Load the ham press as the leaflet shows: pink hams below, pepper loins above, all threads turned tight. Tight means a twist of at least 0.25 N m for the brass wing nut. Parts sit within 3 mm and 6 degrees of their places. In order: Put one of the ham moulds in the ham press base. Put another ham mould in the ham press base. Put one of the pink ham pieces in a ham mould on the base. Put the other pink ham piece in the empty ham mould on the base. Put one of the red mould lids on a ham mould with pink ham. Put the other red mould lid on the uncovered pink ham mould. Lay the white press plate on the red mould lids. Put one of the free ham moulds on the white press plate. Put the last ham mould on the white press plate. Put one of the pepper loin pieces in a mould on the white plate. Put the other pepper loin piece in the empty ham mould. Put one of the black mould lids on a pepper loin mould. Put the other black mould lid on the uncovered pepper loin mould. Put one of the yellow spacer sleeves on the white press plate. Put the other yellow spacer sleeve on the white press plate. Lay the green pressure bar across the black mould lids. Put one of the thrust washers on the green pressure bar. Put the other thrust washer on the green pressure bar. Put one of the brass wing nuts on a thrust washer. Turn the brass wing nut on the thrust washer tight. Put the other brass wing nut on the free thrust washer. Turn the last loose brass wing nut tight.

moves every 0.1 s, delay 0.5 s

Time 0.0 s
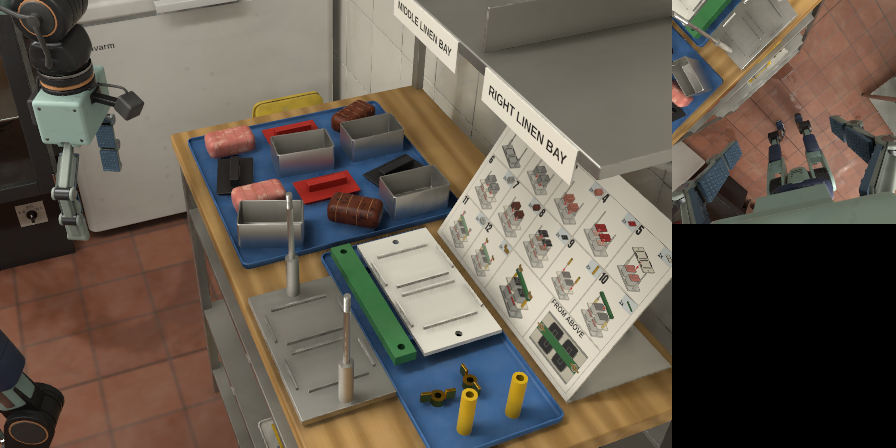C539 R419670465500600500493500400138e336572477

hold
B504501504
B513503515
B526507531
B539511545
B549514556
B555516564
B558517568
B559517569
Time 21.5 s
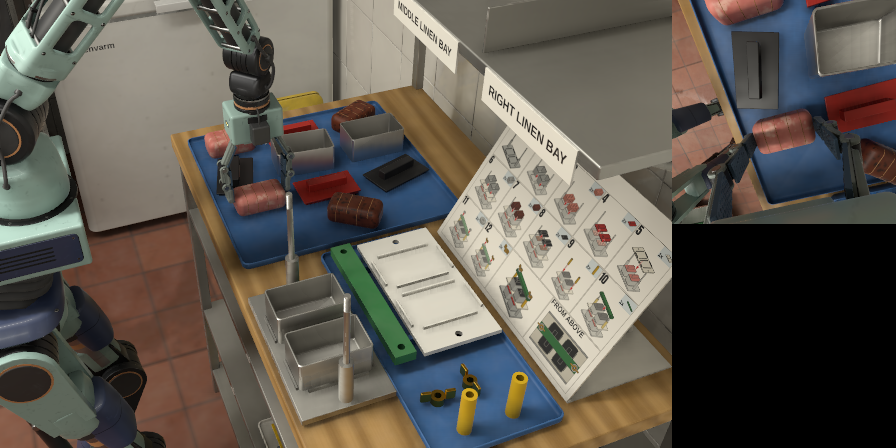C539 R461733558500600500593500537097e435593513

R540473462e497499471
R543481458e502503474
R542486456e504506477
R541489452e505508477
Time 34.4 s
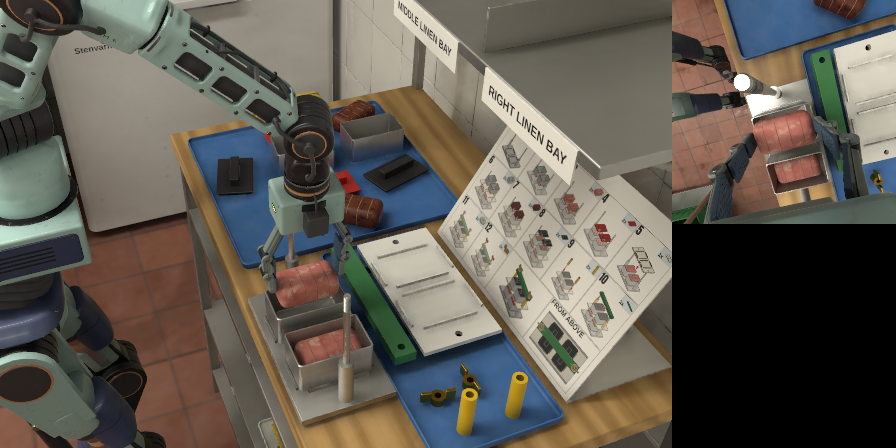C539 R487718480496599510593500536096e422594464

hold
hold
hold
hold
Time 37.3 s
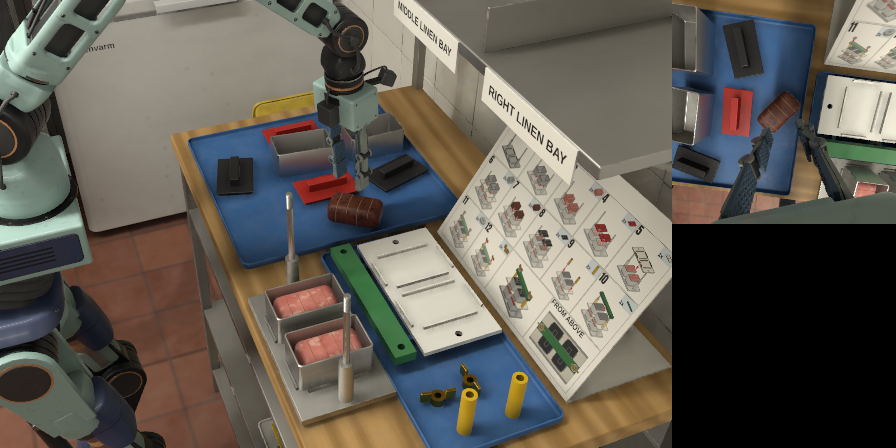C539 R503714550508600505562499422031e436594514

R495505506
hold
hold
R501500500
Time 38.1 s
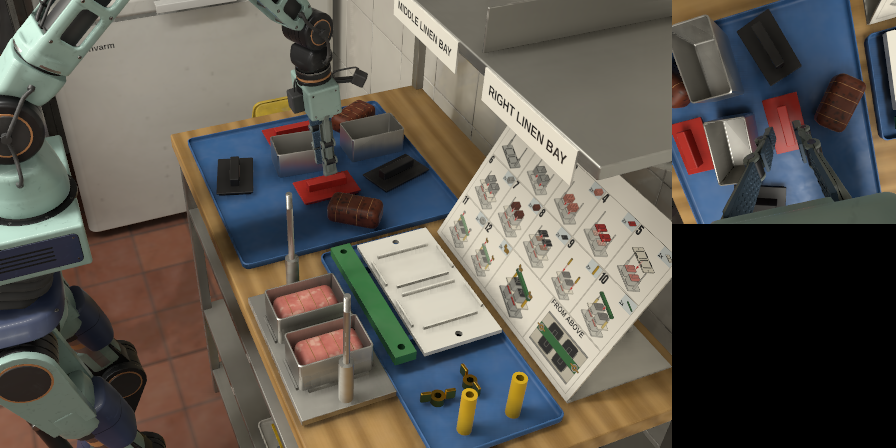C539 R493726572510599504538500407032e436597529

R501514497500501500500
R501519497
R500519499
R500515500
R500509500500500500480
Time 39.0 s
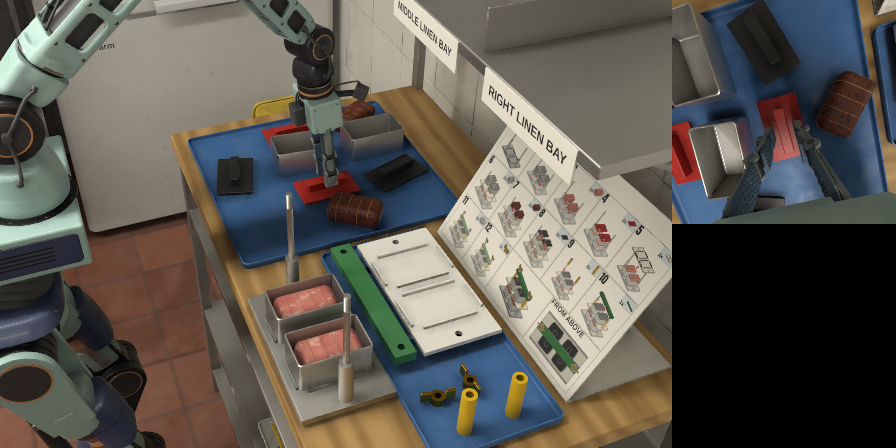C539 R494734571510599504537500407032e439602531

R500501500
R500501500500500500493
R500501500500500500504
hold
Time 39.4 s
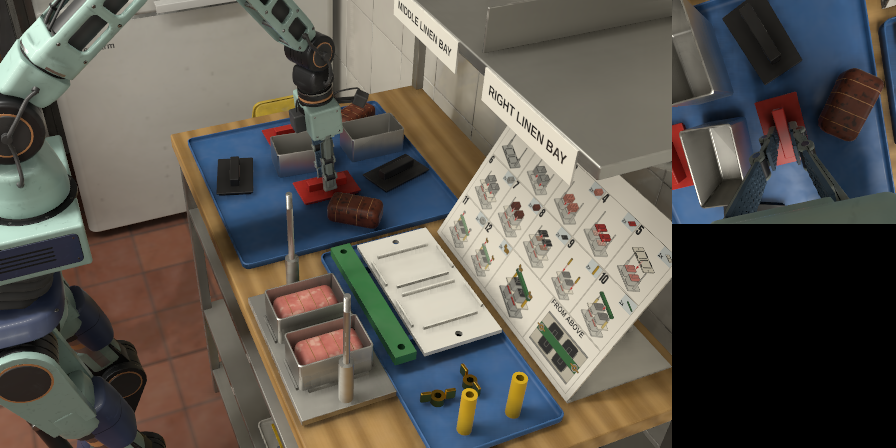C539 R494736571510599504537500407017e440602531

hold
hold
hold
hold
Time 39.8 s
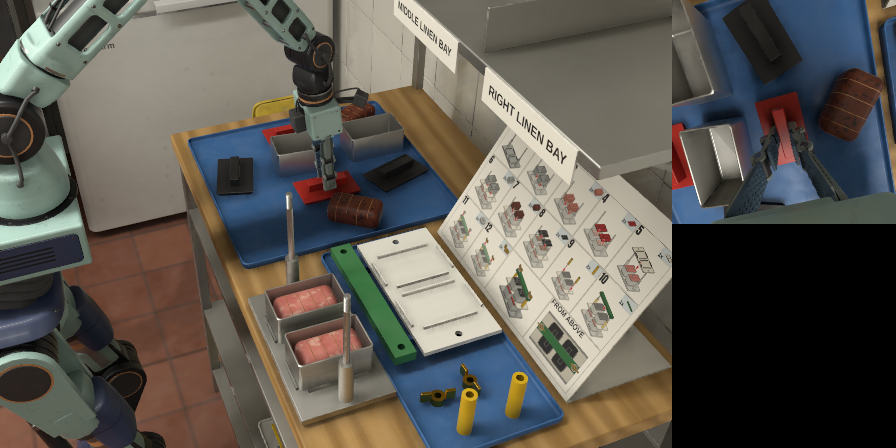C539 R494736571510599504537500407017e440602531

R500490500
R499478499
R499462493e485479483
R499453483
R505457464
R511471449
R514482440
R515488438
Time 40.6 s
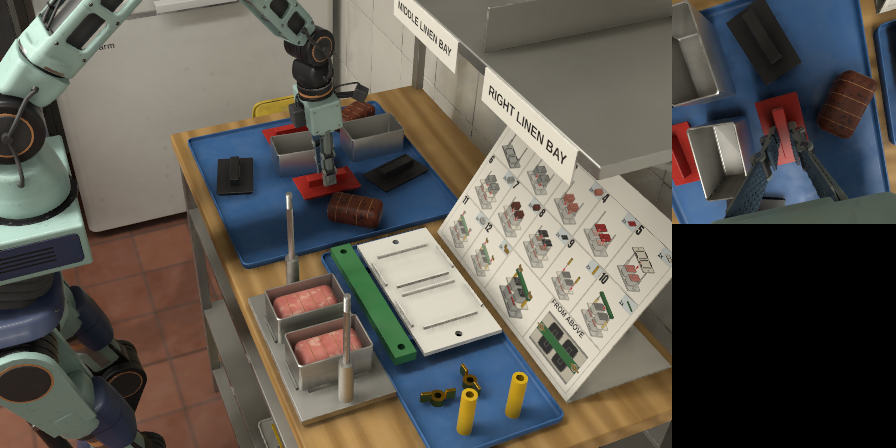C539 R493730570510599504537500407017e436597527

R514492438
R514494436
R512495436
R511496436
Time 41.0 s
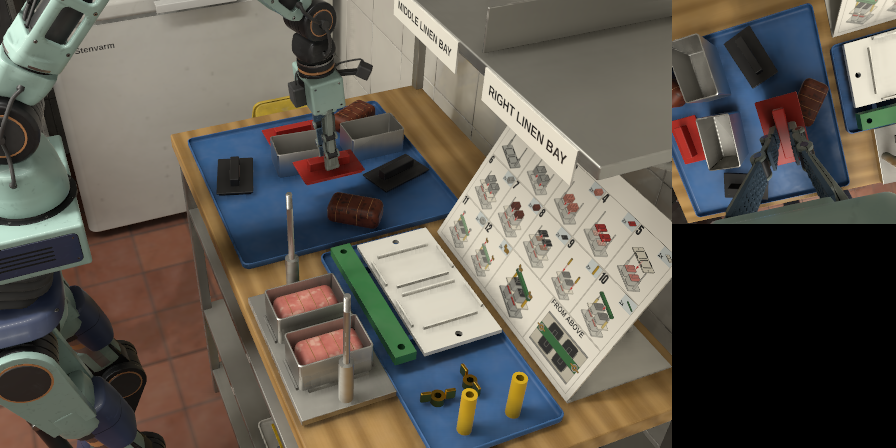C539 R496714553510599504537500407017e430589514

R507497436
R502499436
R490502439
R478506444e485496475
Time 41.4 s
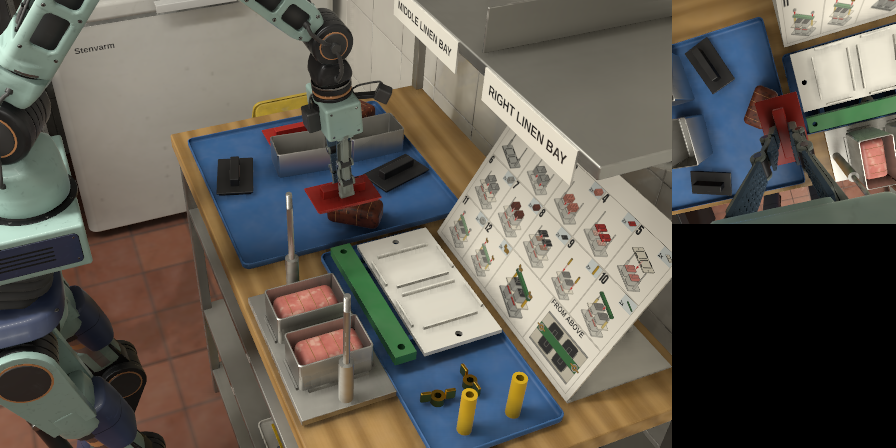C539 R503710525510599504537500407017e429588501

R466510458
R459513472
R466511487
R479507495
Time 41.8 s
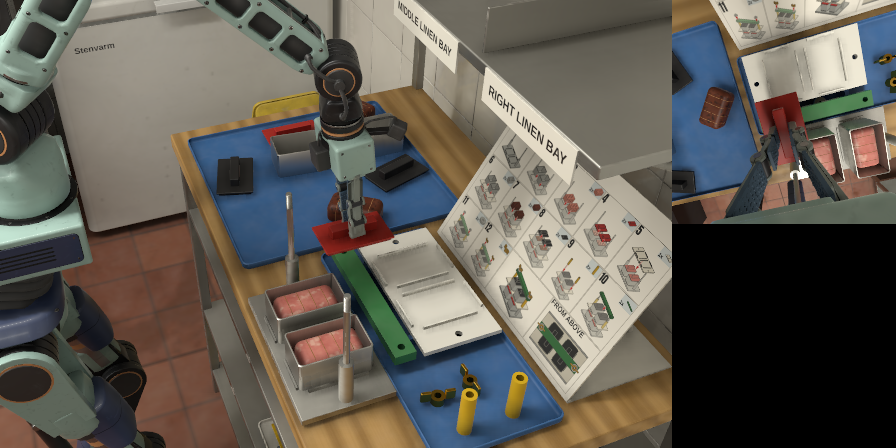C539 R505709497510599504537500407017e427588490

R491503499
R497501500
hold
hold
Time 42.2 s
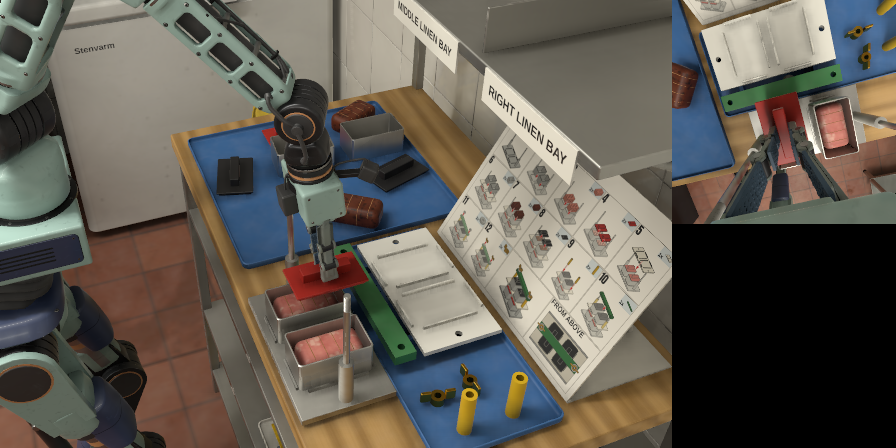C539 R490714481510599504537500407017e419584484

hold
hold
hold
R502506500
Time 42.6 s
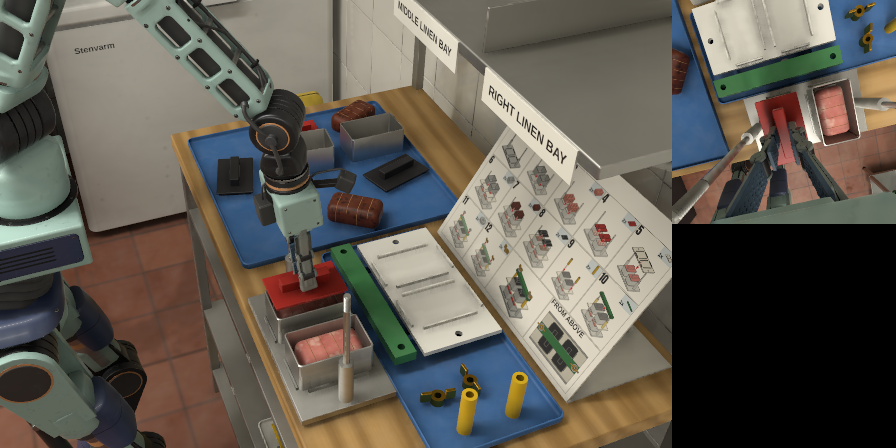C539 R486716480510599504537500407017e418584484

R503512500500501500500
R502513499
R501509499
R500504500
R500502500
hold
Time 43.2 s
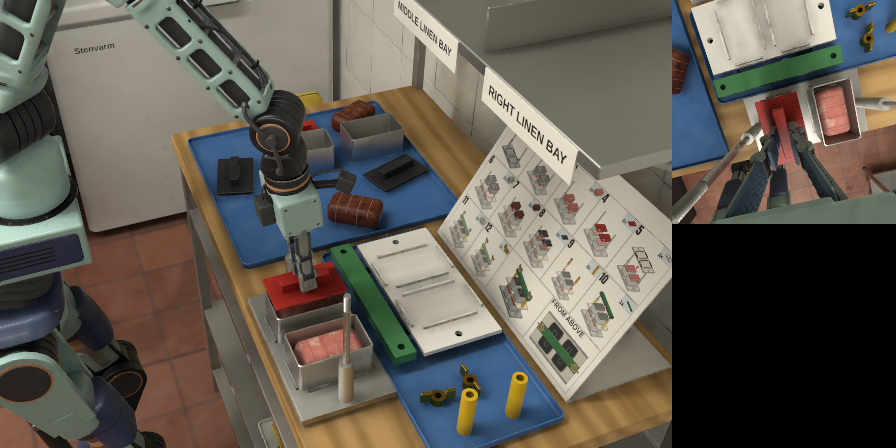C539 R487718480509599504537500407017e420585483

hold
hold
R500501500500500500511
hold
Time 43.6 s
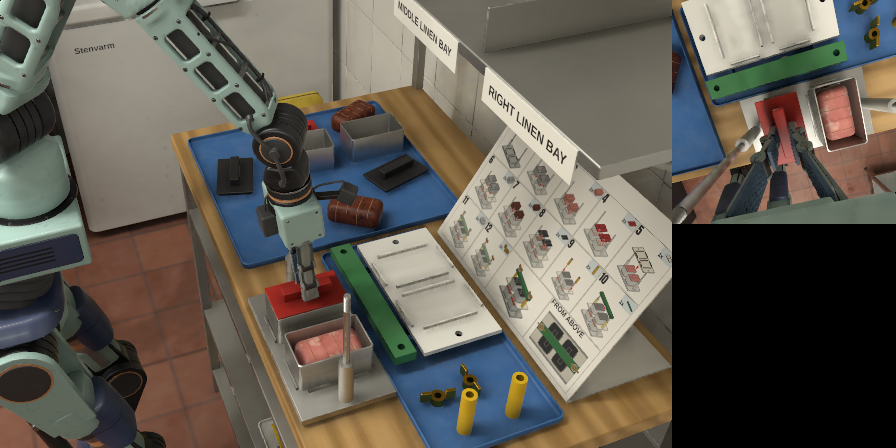C539 R487721480509599504536500407017e422586483

R500500500
hold
R500498500
R500489500
R502478501
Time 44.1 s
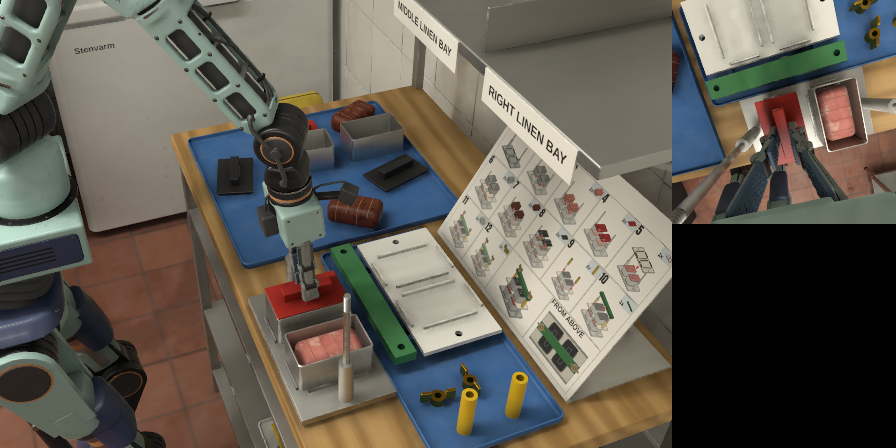C539 R487721480509600504536500407023e422586483

R512466507
R522460516
R523466535
R517480552
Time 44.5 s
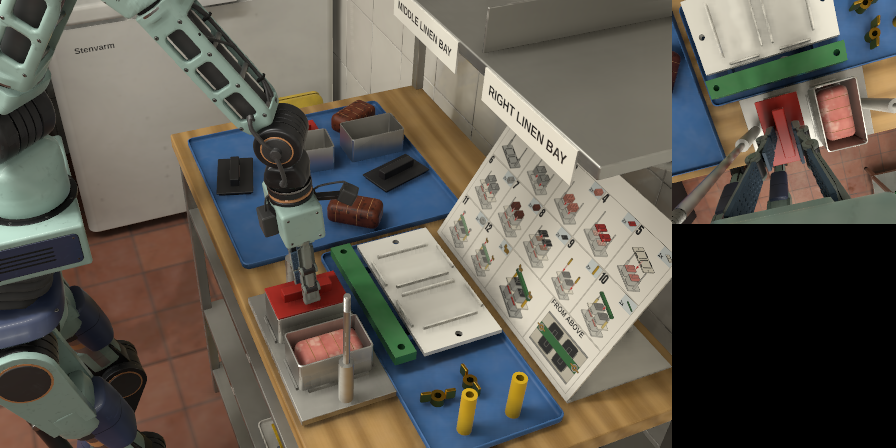C539 R487720480509599504536500407028e421585483

R510490563500499500500
R502498564500499500504
R497501564
R495503564
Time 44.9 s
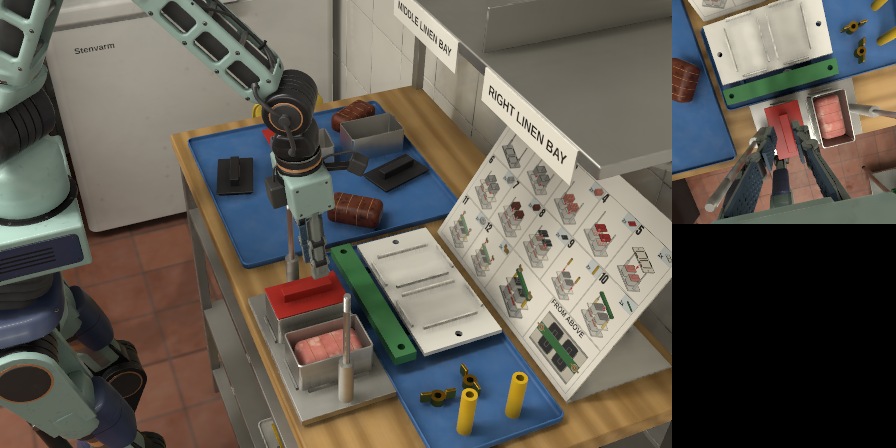C539 R493705485510599504536500407028e417582489

R493504565
R492505564e508504519
R492505564
R493505564
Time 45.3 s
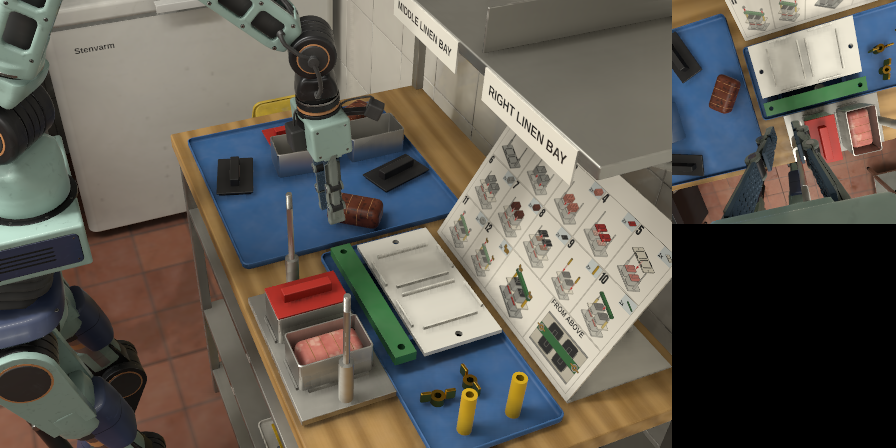C539 R496702515509600503537500407032e419582499

R492506564
R492506564
R492507563
R492509562
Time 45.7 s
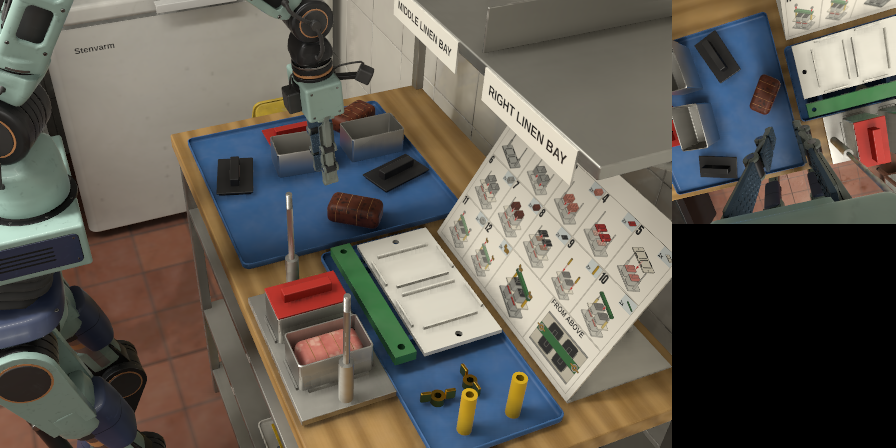C539 R493703540509600503537499407032e422583509

R491512562
R488515561
R484520560
R481524556501499499500
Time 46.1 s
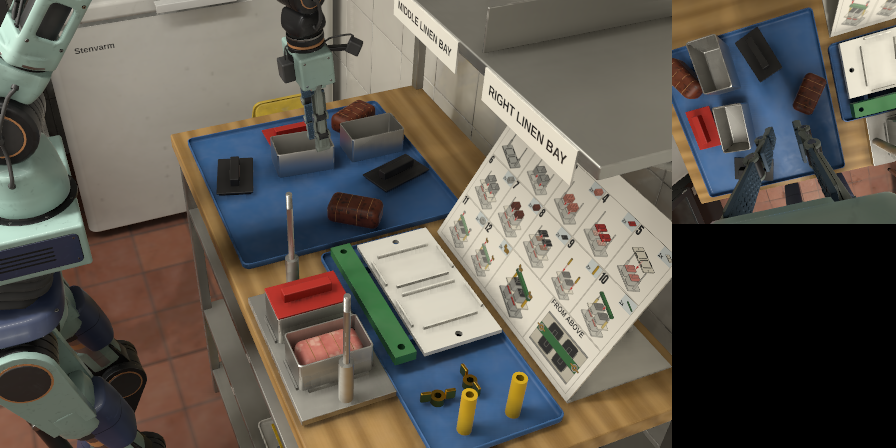C539 R489706568509600503537499407032e427588522

R481528548
R482528540e504522528
R487522528
R492514517
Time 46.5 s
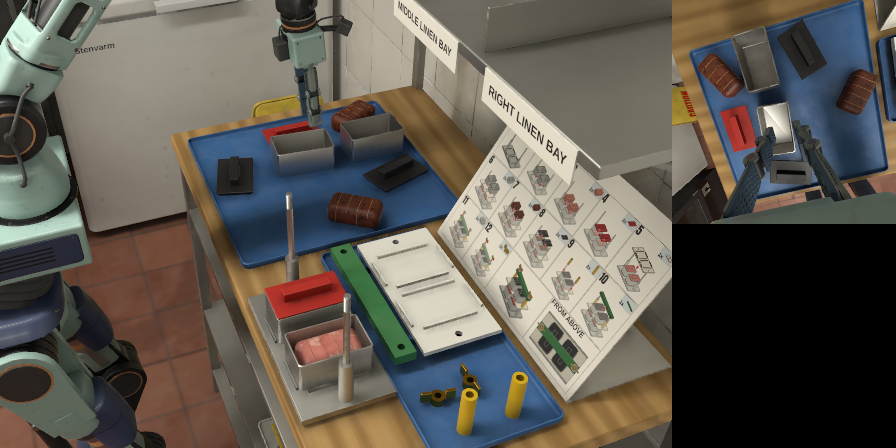C539 R484712596509600503537500407032e430597538

R497506507
hold
R501500499
hold
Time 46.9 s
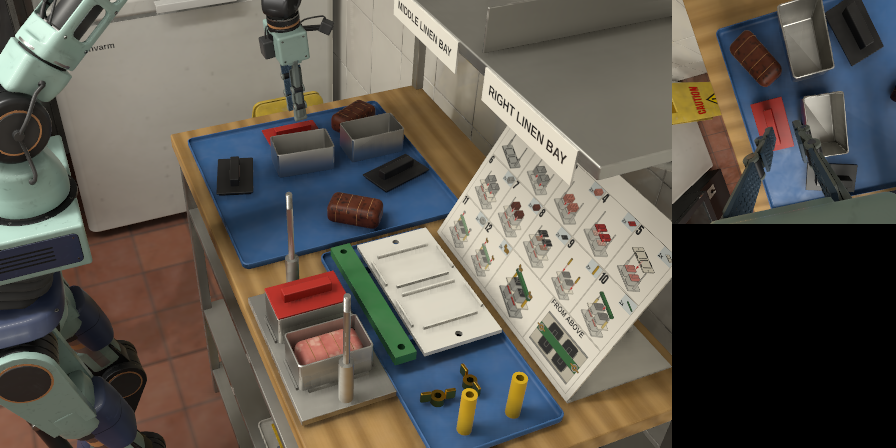C539 R476723615509600503538499407032e431606551

hold
R500500500
hold
hold
